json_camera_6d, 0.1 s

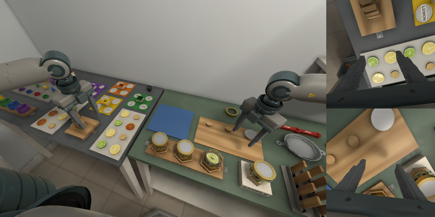R 343 117 565, 0 71 71, 42 64 -64, 72. L -327 48 592, 0 70 71, 44 -64 63, 74. Base. Head 20 45. Camera 584, 0 -70 -71
{"right": {"position": [0.343, 0.117, 0.565], "rotation": [0.907, -0.295, 0.300, 0.421, 0.643, -0.639], "gripper": 0.072}, "left": {"position": [-0.327, 0.048, 0.592], "rotation": [-0.897, -0.315, 0.310, 0.442, -0.639, 0.630], "gripper": 0.074}, "base": [0.000, 0.000, 0.000], "head": [0.348, 0.785]}

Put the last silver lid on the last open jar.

{"right": {"position": [0.404, 0.103, 0.598], "rotation": [0.871, -0.353, 0.341, 0.491, 0.620, -0.612], "gripper": 0.072}, "left": {"position": [-0.327, 0.048, 0.592], "rotation": [-0.897, -0.315, 0.310, 0.442, -0.638, 0.630], "gripper": 0.074}, "base": [0.000, 0.000, 0.000], "head": [0.347, 0.785]}
